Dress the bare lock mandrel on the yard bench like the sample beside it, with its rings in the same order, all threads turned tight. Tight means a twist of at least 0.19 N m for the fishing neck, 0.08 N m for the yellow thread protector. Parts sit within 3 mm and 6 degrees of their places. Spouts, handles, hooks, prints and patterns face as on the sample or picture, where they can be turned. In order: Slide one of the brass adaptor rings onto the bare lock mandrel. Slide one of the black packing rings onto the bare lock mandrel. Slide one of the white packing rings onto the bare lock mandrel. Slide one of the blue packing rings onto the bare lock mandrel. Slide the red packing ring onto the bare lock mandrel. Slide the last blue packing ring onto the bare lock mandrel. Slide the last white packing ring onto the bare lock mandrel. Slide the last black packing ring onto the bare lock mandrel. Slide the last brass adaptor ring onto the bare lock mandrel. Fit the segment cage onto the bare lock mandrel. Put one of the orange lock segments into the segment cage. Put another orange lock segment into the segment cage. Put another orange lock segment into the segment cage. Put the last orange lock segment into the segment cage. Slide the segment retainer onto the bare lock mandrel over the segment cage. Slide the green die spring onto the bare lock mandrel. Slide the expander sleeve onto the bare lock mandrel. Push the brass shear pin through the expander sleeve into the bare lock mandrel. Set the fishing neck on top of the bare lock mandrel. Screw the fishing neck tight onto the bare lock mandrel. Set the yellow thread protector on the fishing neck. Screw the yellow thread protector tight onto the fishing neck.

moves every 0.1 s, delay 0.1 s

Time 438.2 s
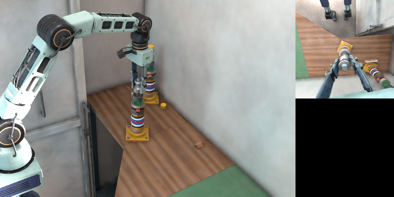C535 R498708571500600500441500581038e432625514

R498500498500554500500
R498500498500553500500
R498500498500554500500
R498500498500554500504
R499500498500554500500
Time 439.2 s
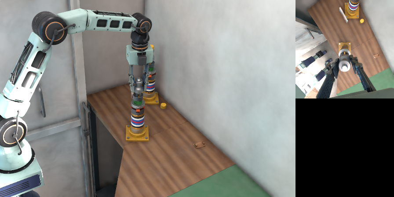C535 R498708570500600501599500516038e426624521

R499500499500553500500
R499500499499552500500
R499500499499547500500
R499500499499538500500
R500500499499521500500
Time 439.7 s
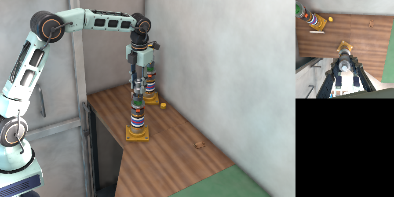C535 R498708570501600501570500429038e423625525

R500500499499507500500
hold
hold
R500501499499500500510
hold
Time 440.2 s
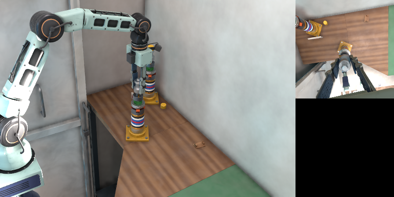C535 R497708570501600501561500421039e422625526

hold
hold
R499500500500497500500
R500500500500484500500
R500499500500469500500
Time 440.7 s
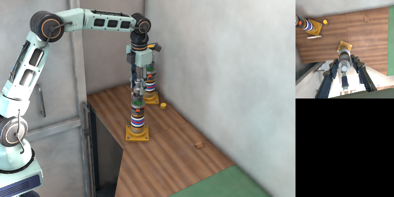C535 R497709570501600500565500424049e422625526

R500499500500457500500
R500500500501450501500
R500501500500447501500
R500500500500446500500
R500500501500447500500
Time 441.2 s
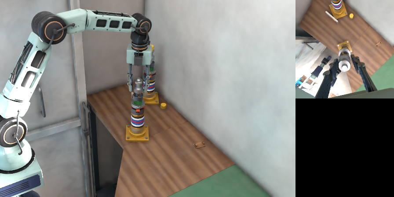C535 R497709570500600500600500502049e425625522

R500500500500447500500
R500500500500447501500
R500500500500447501500
R500500500501446501500
R500500500501447500500
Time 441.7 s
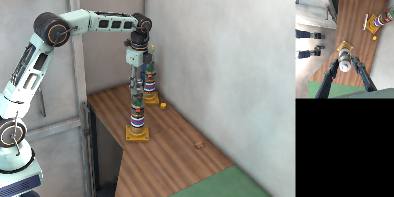C535 R497709570500600500551500586049e428625519

R500500499500447500500
R500500500500447500500
R500500500500446500500
R500500500500447500500
R500500500500447501500
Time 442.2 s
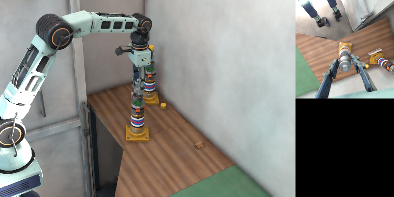C535 R497708570500600500453500588049e431624515

R500501500500447501500
R500500500500447500500
R500500500500447500500
R500500500500446500500
R500500501500447500500
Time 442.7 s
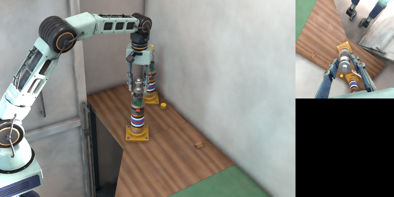C535 R497709570500600499400500507049e434625511

R500499500500447500500
R500500500500446500500e509502490
R500501500500447500500
R500500500500446501500
R500500501500447501500
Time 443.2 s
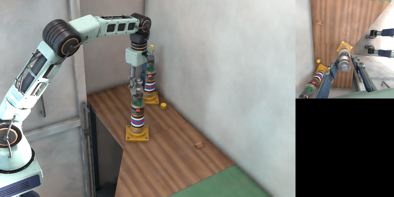C535 R497709570501600499442500419049e438626507

R500500500501447500500
R500500499501447500500
R500500500500447500500
R500500501500453500500
R500500500500462500500
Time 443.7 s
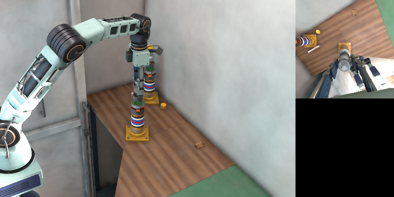C535 R497709570501600500538500407049e442628502

R500500499500478500500
hold
hold
R500500500500500500483
hold
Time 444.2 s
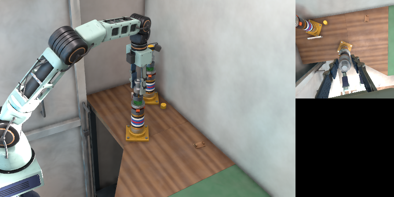C535 R497709570501600500561500421049e444629501

hold
hold
hold
hold
R500500500500503500500
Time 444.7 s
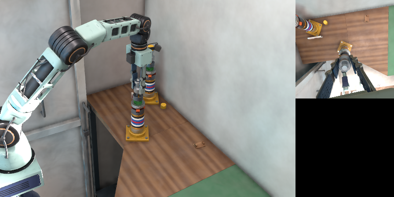C535 R497709570501600500561500421038e444629501

R500500500500516500500
R500500500500532500500
R500500500500543500500
R500500500500550500500
R500500500500553500500
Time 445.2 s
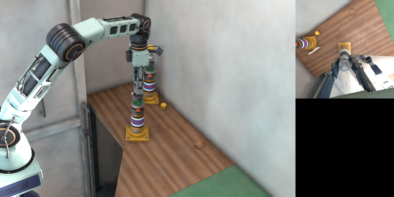C535 R497709570501600500514500401038e442628503

R501500499500554500500
R501500499500553500500
R500500499500554500500
R500500498499553500500
R500500498499554500500
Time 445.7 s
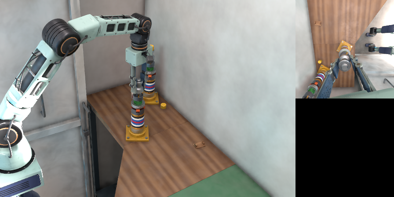C535 R497709571500600500423500436038e437626507

R500500498499554500500
R500500497499553500500
R499500497499554500500
R499500497499553500500
R499500497499553500500
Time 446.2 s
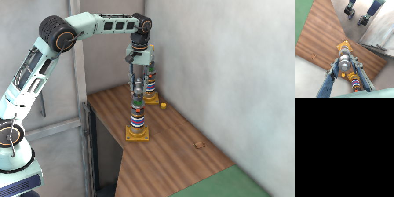C535 R498709571500600500405500532038e434625512

R498500497499554500500
R498500497499554500500
R498500498499554500500
R498500498499553501500
R498500498499553501500e497500504
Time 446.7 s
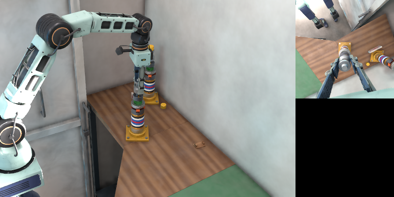C535 R498709571500600501479499598038e431625516

R497500498499553500500
R497500499499554500500
R498500499500553500500
R498500499500553500500
R498500499500553500500
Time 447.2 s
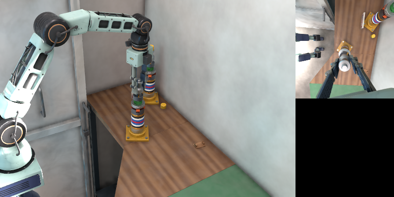C535 R498709570500600501572499570038e428624519

R498500500500554500500
R498500500500554500500
R499500500500553500500
R499500500500553500500
R499500500500553500500
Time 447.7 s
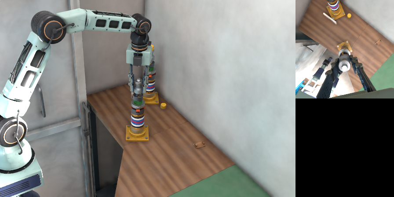C535 R498709570500600501597500475038e424624523

R500500500500547500500
R500500500500538500500
R500500500500522500500
hold
hold
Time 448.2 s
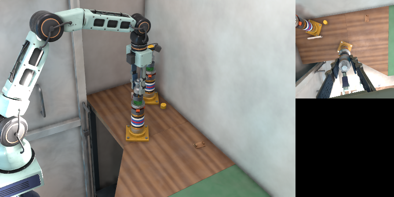C535 R497709570501600501561500421038e422625526

R500500499500500500510
hold
hold
hold
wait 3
R500500501
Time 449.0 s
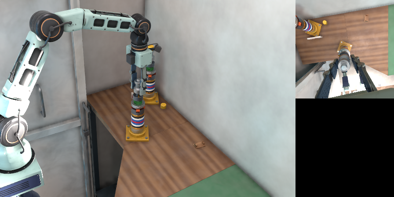C535 R497709570501600500561500421049e422625526

R500500501500497500500
R500500500500484500500
R500500500500469500500
R500500500500457500500
R500500500500450500500
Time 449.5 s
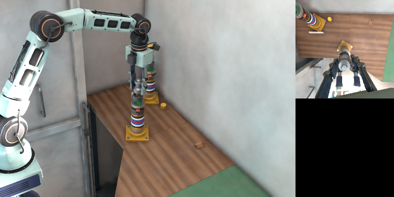C535 R497709570500600501579500438049e423625525

R500500500500447500500
R500500500500447501500
R500500500500446501500
R501500500500447500500
R500500500500447500500
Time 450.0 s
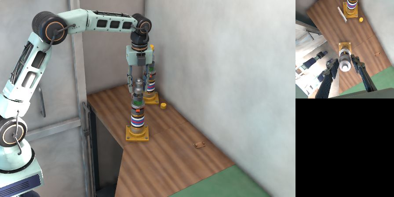C535 R497709570500600500595500532049e426624521

R500500500500446500500
R500500500500446501500
R500500500500446501500
R500500500501447500500
R500500500501447500500
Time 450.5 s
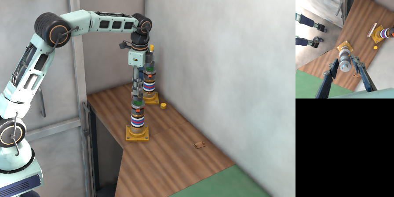C535 R497709570499600500532500595049e429624518

R500500500500447500500
R500501501500447500500
R500500500500446500500
R500500499500447500500
R500500500500447501500e509503491
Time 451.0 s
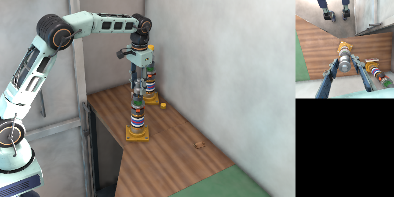C535 R497709570500600500429500570049e432624514

R500500500499446500500
R500500500500447500500
R499500500500447500500
R500500500500446500500
R500500500500446500500
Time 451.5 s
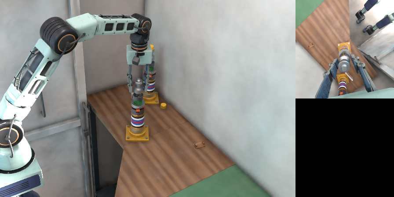C535 R497709570500600499403500477049e436625509

R500500500500447500500
R500500500500447501500
R500500500500447501500
R501500500500447500500
R500500500500447500500
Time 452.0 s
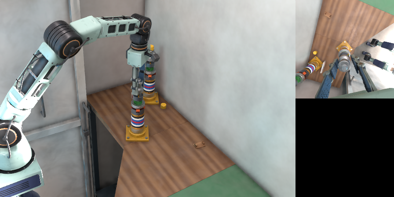C535 R497709570500600500460500409049e440627505

R499500501500447500500
R500500500500453500500
R500500500500462500500
R500500500500478500500
hold
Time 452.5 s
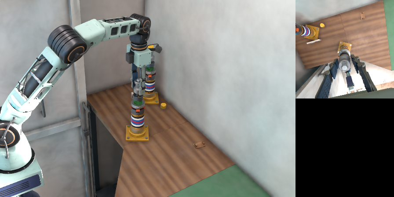C535 R497709570501600500556499417049e443629501

hold
hold
R501500500500500500483
hold
R500500500
